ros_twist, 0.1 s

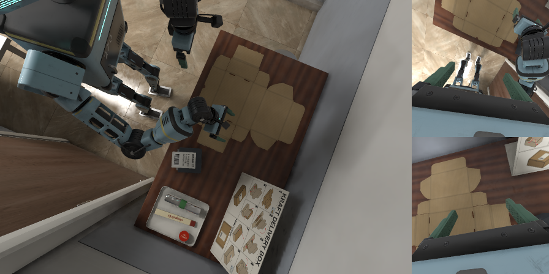R 620 -233 194, 60 -6 -80, -12 -99 -1, 110. L 428 -55 468, 0 0 -100, 0 -100 0, 110. Base. Camera 555 -378 1127, -2 9 -100, 97 22 0

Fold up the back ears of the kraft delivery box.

right_twist: {linear: {x: 0.000, y: 0.000, z: 0.000}, angular: {x: 0.00, y: 0.00, z: 0.00}}
right_gripper: {position: 0.110}
left_twist: {linear: {x: 0.000, y: 0.000, z: 0.000}, angular: {x: 0.00, y: 0.00, z: 0.00}}
left_gripper: {position: 0.110}
cmd_vel: {linear: {x: 0.141, y: -0.021}, angular: {z: -0.11}}
